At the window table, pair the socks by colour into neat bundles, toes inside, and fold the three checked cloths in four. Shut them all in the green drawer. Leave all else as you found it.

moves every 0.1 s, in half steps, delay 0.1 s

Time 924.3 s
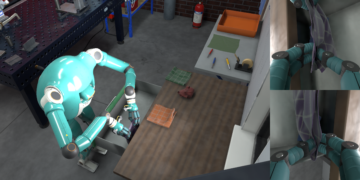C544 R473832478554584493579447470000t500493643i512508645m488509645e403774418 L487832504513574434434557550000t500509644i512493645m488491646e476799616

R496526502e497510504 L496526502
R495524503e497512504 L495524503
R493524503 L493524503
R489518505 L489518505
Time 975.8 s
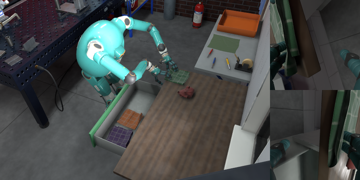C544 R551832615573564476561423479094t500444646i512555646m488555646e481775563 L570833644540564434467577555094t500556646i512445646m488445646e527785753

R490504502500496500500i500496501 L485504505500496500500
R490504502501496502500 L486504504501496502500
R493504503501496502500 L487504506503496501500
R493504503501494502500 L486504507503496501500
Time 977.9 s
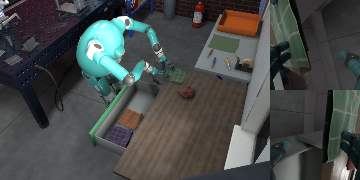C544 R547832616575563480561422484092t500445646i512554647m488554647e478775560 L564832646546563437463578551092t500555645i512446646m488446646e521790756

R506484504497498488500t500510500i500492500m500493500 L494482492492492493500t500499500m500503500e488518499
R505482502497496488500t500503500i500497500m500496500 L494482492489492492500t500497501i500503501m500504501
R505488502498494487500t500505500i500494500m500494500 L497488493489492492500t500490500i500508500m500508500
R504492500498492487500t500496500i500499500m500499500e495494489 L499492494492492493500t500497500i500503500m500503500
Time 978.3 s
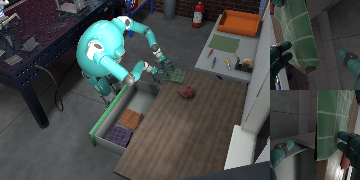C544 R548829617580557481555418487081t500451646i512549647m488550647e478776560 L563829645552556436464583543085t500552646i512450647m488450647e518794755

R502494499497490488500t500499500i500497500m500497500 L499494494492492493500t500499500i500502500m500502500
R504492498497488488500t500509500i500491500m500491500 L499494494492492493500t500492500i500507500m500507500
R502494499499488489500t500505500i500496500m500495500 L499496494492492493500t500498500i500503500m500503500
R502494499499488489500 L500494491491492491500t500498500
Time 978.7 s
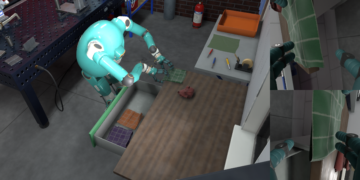C544 R549827617586549487548413492073t500454646i512543647m488544647e477775557 L563828644559549436467587537072t500545646i512456647m488456647e513800754

R504496498498488490500t500501500i500496500m500497500 L499496494491492491500t500498500i500505500m500504500
R504496498498488490500t500509499i500490499m500491499 L499494494490492494500t500491499i500509499m500509499
R504494498499488489500t500502500i500497500m500496500 L499496494490492494500t500496500i500503500m500504500
R503494496499486489500t500501500i500499500 L503496492492492493500t500496500i500503500m500503500
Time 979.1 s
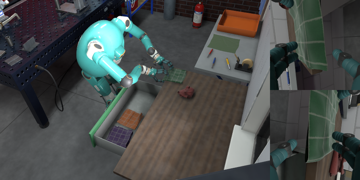C544 R550826616591542494542409497061t500459645i512537646m488538646e474775554 L563826642565541437470591529061t500540645i512462646m488462646e508807751

R504496494499484489500t500502500i500501500m500500501 L504496494494492492500
R506498493499484489500t500504500i500497500m500497500e486490480 L504494494494492492500i500501500
R506498495500484491500t500501500i500498500m500498500 L503496492495494494500t500498500i500501500m500501500
R506496495501486493500t500503500i500497500m500497500 L503498492496494495500t500496500i500503500m500503500
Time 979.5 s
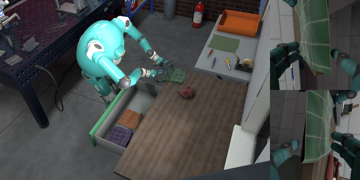C544 R551825616594534505534406502058t500462646i512537646m488537647e471774550 L564825640571534439474594523058t500538646i512463646m488463647e503812748

R505498496502490495500t500501500i500499500m500499500 L502498495496496495500t500499500i500501500m500501500
R503500496500494496500i500501500 L501498497496498497500
R500500500499498498500i500501500
hold
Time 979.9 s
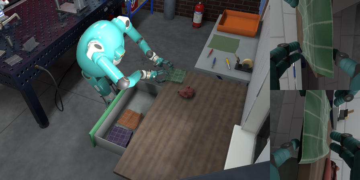C544 R552824615595531511531405504056t500463646i512536646m488535647e469773548 L564824639573531440476595520055t500537646i512464647m488464647e500815746

hold
R504498498 L502500499
R505498497t500503500i500497500m500498500 Lt500499500
R505498497t500505499i500496500m500496499 L502498499t500495499i500504500m500504500
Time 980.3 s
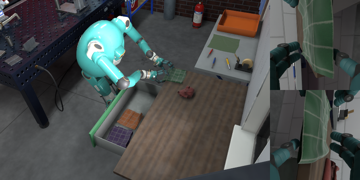C544 R552824615594531511531405504056t500463646i512536646m488535647e469773548 L564824639573531440476595519056t500537646i512464647m488464647e500815745

R502498499t500503500i500497500m500497500 L502496499t500496500i500503500m500503500
R500496500t500505499i500497499m500496499 L500496500t500495499i500504499m500504499
Rt500511498i500491499m500491499 L498496501t500488497i500509498m500510498
R497496499t500502500i500499500m500499500 Lt500499500i500501500m500501500
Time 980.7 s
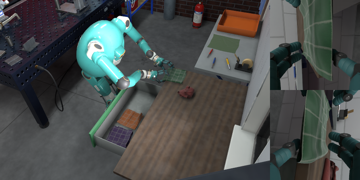C544 R553824615594531511531405504047t500468645i512532646m488531646e469772548 L564823639573531440476595519047t500532645i512468646m488468646e501815745

R497496499t500508499i500493500m500494500 L498496501t500493499i500506500m500506500
R497494499t500515496i500489498m500489498 Lt500501502i500501501m500501501
Rt500519495i500487497m500487497 L499496503t500497500i500503500m500503500
R498492501t500524492i500485496m500485496 L499496503t500489497i500508498m500509498
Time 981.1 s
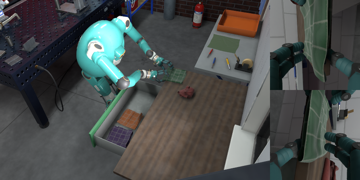C544 R552824615594531511531405504034t500471645i512522645m488522645e469772547 L564823639573531440476595519037t500526645i512473646m488473646e501815745

R498488501t500521493i500491498m500491498 L498496501t500497500i500504500m500504500
R498484501t500522493i500493499m500493499 L498496501i500503501m500503501
Rt500520494i500498500m500498500 L496496502t500499501i500501501m500501501
R497482499t500526491i500495499m500495499 Lt500490497i500508498m500508498
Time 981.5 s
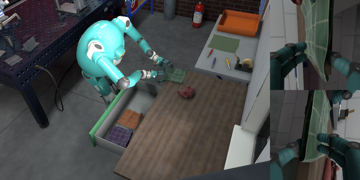C544 R552824615594532511532405503021t500473646i512511642m488511642e469772547 L564822640573531440476595519028t500522645i512477646m488477646e501815746

Rt500528489i500494498m500494498 L496498502t500486496i500510497m500511497
R496482500t500530488i500494498m500494498 L496496502t500501502i500501501m500502501
Rt500530488i500495499m500495499 Lt500503502i500499501m500499501
R496478500t500531487m500496499 L496496502t500496500i500504500m500504500
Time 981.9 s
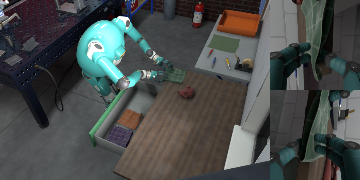C544 R552824615594532511532405503015t500473646i512505641m488506641e468772547 L564821640573531440476595519013t500514643i512483645m488484645e501814746

Lt500485494i500513496m500512496
R494478501t500532487i500498499m500496499 Lt500484494m500513496
Ri500498499 Lt500484492i500513495m500513495
Ri500498499 L496500502t500491497i500507498m500508498
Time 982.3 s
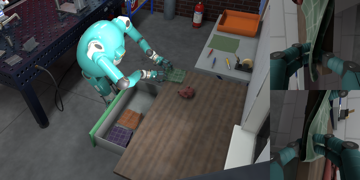C544 R552824615594532511532405503013t500473647i512503641m488504641e468772547 L564821640573531440476595519001t500508642i512489644m488490644e501814746

Rt500533486i500497499m500496498 Lt500493497m500507498
Lt500487493i500511496m500512495
R494480501 Lt500485492i500513495m500513494
L495498503t500484492i500514495m500514494
Rm500495498
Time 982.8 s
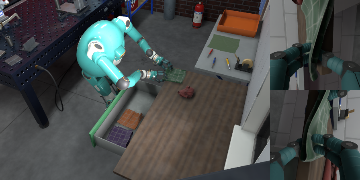C544 R552824615594532511532405503013t500473647i512502640m488504641e468772547 L564821640573531440476595519001t500508642i512490644m488490645e501814746

R494480501t500533486 Lt500483491i500514494
L496500500m500515494
R491480500
hold
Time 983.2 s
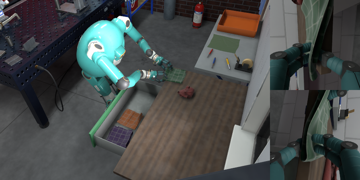C544 R552824615594532511532405503012t500474647i512502640m488504642e468772547 L563822640573531440476595519001t500508643i512490645m488490645e500814747

R494480501t500534486i500498500 Lt500482491
Ri500494499m500494498
Rt500515493i500494499m500495499 Li500515493m500515493
Rt500515493i500491497m500492498 Lt500482490
